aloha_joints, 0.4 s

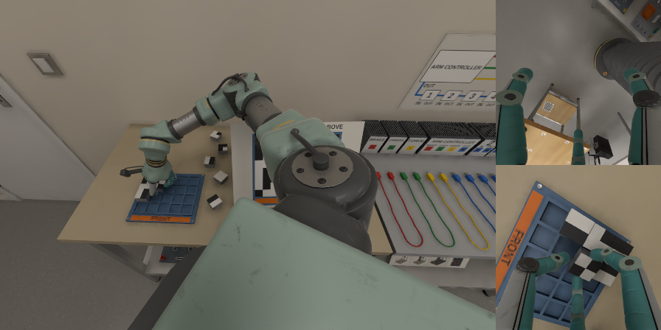R joints 73 50 -100 93 -127 61 -82, 548 -282 46, 26 13 -96, 44 -90 0, 39, tips 0 -24 145, 27 13 146, -25 12 146. L joints -8 127 15 117 -82 93 -87, 354 384 407, 0 0 -100, 0 -100 0, 142, tips 0 82 147, 71 -41 147, -71 -41 147. Torso joints 489. Base. Head -62 50. Camera 62 -67 670, 30 -56 -77, -88 -48 0
[-0.134, 2.224, 0.256, 2.039, -1.434, 1.623, -1.524, 1.00, 0.000, 0.082, 0.147, 0.071, -0.041, 0.147, -0.071, -0.041, 0.147, 1.277, 0.872, -1.747, 1.623, -2.214, 1.061, -1.437, 0.27, 0.000, -0.024, 0.145, 0.027, 0.013, 0.146, -0.025, 0.012, 0.146, 0.489, 0.000, 0.000, 0.000, -1.074, 0.874]

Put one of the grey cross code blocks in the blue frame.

[-0.134, 2.224, 0.256, 2.039, -1.435, 1.623, -1.524, 1.00, 0.000, 0.082, 0.147, 0.071, -0.041, 0.147, -0.071, -0.041, 0.147, 1.274, 0.873, -1.747, 1.626, -2.219, 1.059, -1.431, 0.41, 0.000, -0.038, 0.146, 0.033, 0.019, 0.146, -0.033, 0.019, 0.146, 0.489, 0.000, 0.000, 0.000, -1.073, 0.874]
